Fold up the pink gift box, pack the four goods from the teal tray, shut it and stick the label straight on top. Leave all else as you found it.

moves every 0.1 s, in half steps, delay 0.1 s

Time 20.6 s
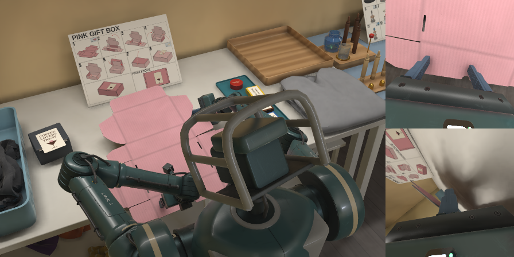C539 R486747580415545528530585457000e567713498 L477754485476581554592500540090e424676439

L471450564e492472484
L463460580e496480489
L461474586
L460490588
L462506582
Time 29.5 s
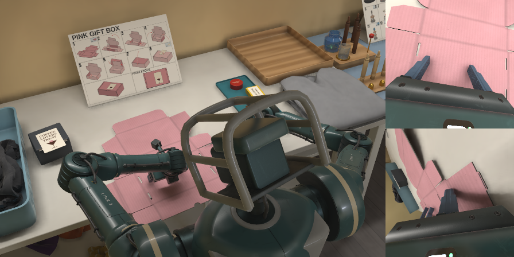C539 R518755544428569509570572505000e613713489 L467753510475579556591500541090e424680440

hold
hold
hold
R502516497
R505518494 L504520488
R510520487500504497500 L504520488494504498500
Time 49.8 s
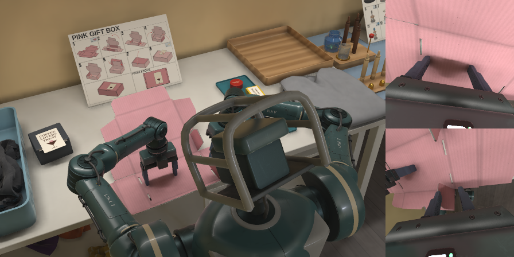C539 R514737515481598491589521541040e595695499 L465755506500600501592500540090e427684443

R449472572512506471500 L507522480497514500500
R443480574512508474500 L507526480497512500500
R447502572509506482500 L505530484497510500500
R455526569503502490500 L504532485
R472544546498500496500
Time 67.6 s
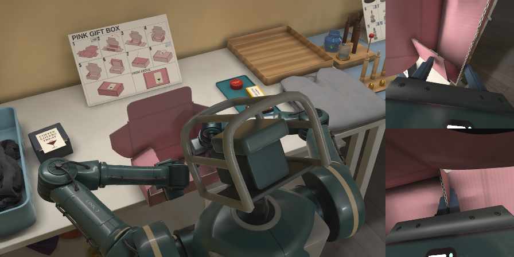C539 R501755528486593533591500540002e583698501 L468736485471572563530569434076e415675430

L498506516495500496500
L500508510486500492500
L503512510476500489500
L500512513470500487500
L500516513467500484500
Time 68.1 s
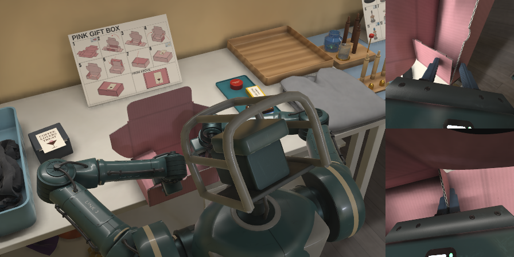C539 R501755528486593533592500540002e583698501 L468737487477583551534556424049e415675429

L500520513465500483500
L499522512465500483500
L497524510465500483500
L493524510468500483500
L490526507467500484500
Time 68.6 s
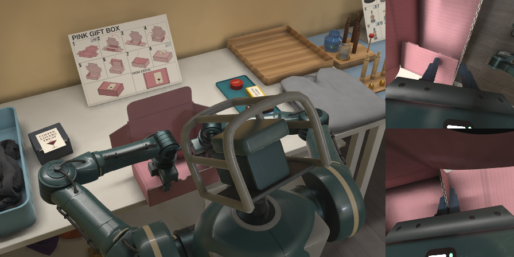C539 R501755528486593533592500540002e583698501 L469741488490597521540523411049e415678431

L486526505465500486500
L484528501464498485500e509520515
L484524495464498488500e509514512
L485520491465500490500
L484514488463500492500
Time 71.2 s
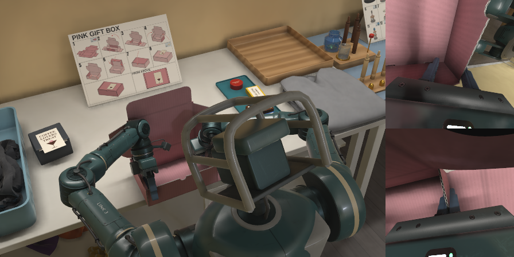C539 R501755528486593533592500540002e582698501 L461748479516585451536448422050e422691439

L490548487
hold
hold
L495530491496496499460
L497512498504498501460
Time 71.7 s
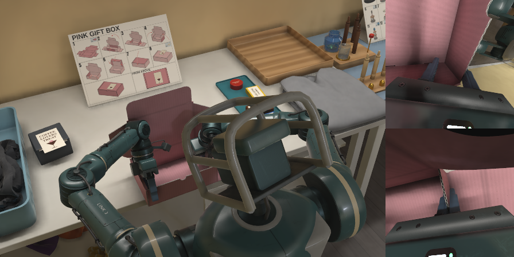C539 R501755528486593533592500540002e582698501 L461749479516587453536451421047e421691438

L501488508516498502460
L503460522526498502463
L501430521532498507500e480446474
L495418516533498510500
L486426512528490509500
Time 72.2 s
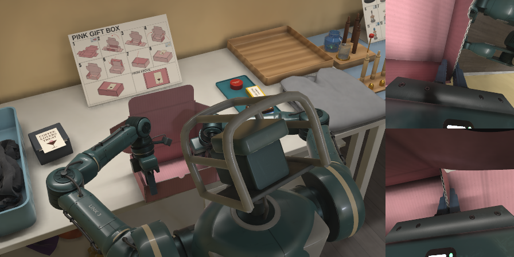C539 R501755529483593532592503540002e584699501 L461739481511596474538471412011e415681432

L478448509522482504500
L473468509516474499500
L467482507512466497500
L465488506512464494500
L464488508512464494500
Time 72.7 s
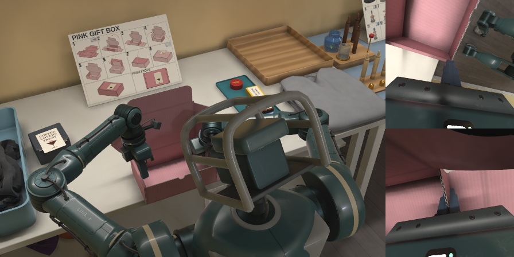C539 R501755529486593533592500540002e583698501 L455727483513599494558488419000e408677421

L465488509510464493500e478496460
L465488509510464493500e479494459
L464488508513464493500
L464488508513464493500
L464488508512464494500
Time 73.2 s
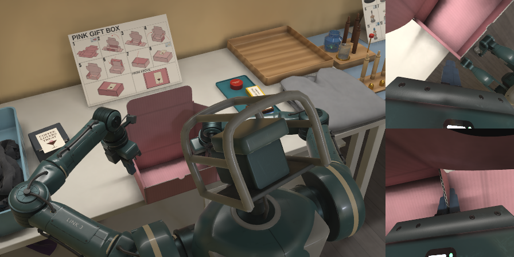C539 R501755529486593533592500540002e583698501 L445723484519598511581491441000e402677410

L465488509512464494500
L467490513509464492500
L468492518509466489500
L469494527507468485500
L473496532506468482500
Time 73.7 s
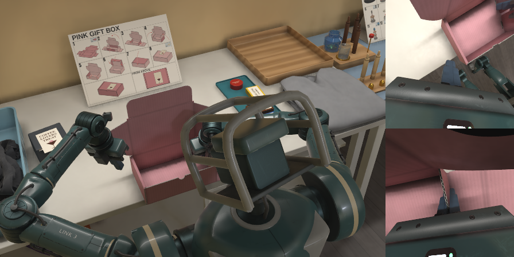C539 R501755529485593533592500540002e583698501 L437720487520594527594488469000e399679403

L476496534505468481500
L475496536504468478500e500500497
L475496536504468478500e500500497
L473496538506466479500
L475496536505466481500
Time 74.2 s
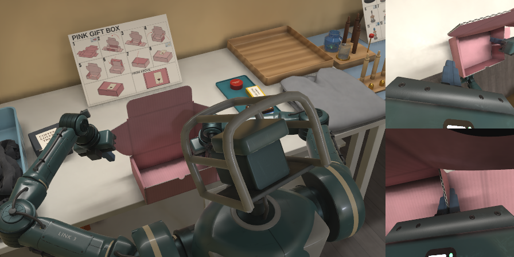C539 R501755529486593533592500540002e583698501 L430718496528588538596471497000e399680403

L473496535505468481500
L475498536506468479500
L475498536506468479500
L475496536504468478500
L478496539505470481500
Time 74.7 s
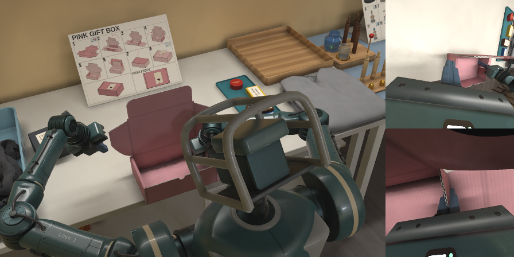C539 R501755529485593533592500540002e583698501 L423716506531580552583451525000e399682404

L489500550503478487500
L502500560502486491500
L528502552
L546504528e512488524
L547502491
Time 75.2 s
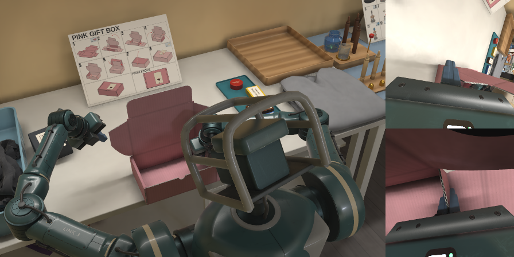C539 R501755529485593533592500540002e583698501 L425715516531577556576445534000e402682412

L539502459
L540504445
L549504449
L564502466
L571502487
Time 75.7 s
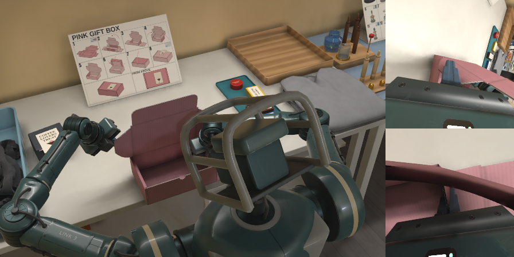C539 R501755529484593532591501542002e584699501 L437715506530576557576445534000e399681403

L574502512e512482530
L570502531
L557502551
L546504565
L524504567
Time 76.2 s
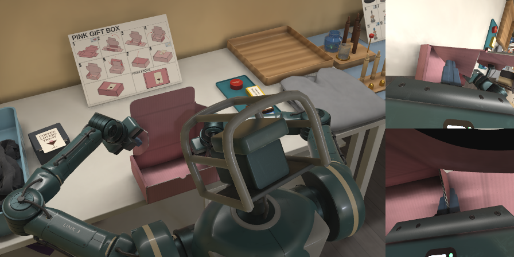C539 R501755529484593532591502542002e584698501 L453715511530577557576445534000e404678415

L512502557
L503502532
L499504514
hold
hold
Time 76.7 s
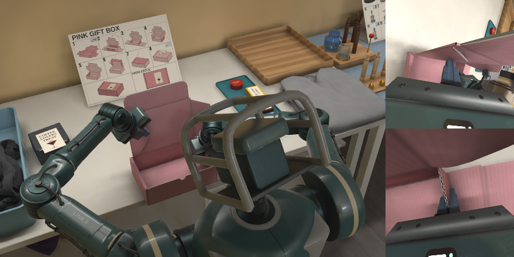C539 R501755529485593533591500542002e583698501 L456715520531577556576445534000e407678421

L496502482500500500540
L493502457500500500540
L484502435500500500540e469494438
L473504426500500500540
L461506432499500502540
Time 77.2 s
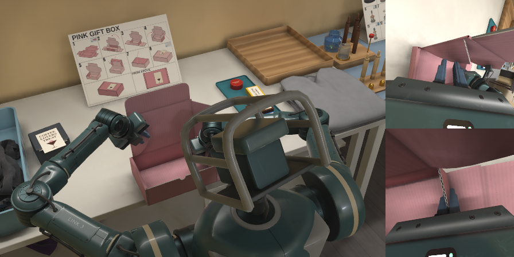C539 R501755529485593533591500542002e583698501 L454715509530576557576445533025e401678409

L456508446495500506540
L479512469488500516540
L507514488480502525532
L524514498478502531500
L527516501477502533500e536456561
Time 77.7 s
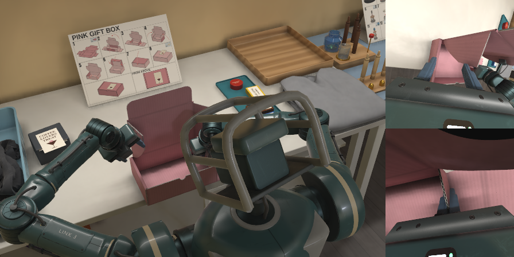C539 R501755529485593533591500542002e583698501 L449717499520584550583459537070e402675408

L529516502476502534500
L530516503477502533500
L531518506477502530500
L533526510478502526500
L542548525475502513500
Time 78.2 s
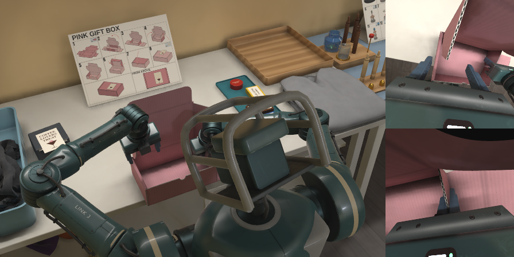C539 R501755529485593533591500542002e583698501 L457721499494595531591493540080e415666426

L546574535473500499500
L534596531479500494500e540546559
L517608518488500493500e520548536
L504608508494500495500
L499596504497500498500
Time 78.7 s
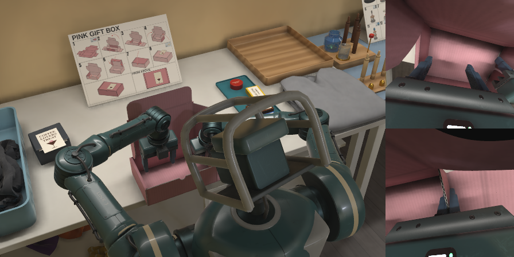C539 R501755529485593533591500542002e583698501 L465743504494599514591500541080e424677439

L500572503
L499548502
L498532503
L498534503
hold
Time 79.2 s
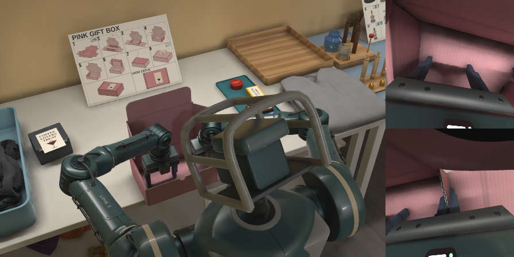C539 R501755529485593533591500542002e583698501 L466755505494599514591500540079e424682440

hold
R504530498496498499522
R505520496
R504510498
R509498502
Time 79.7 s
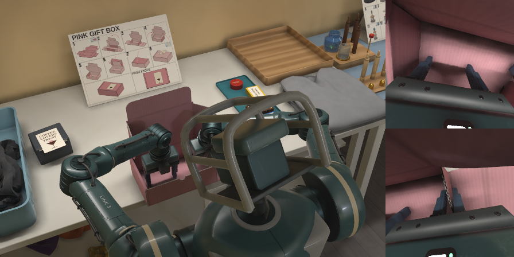C539 R500755528485594532591500543024e583698501 L466755505494599513592500540079e424682440

R509478502495502496500
R504456498494500498500
R505438494492500497500 L499534502
R507426490492502497500
R507430490492502497500
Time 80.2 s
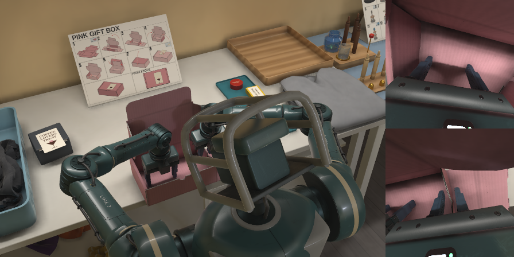C539 R503742526487595528591500541024e584692501 L466755505494599513592500540079e424682440

R506448495
R503474500497500498500
hold
hold
hold
hold
